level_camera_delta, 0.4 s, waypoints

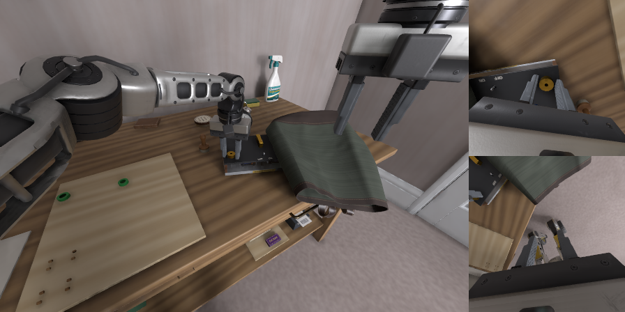R 185 118 219, 0 100 1, 94 0 -35, 41. L -11 327 432, 1 100 0, -97 1 25, 34. Base. Head 0 38. Camera 1180, 0 61 79, 100 0 0

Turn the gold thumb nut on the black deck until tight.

R500500500 L500500500500388500500 B500500500 E501500
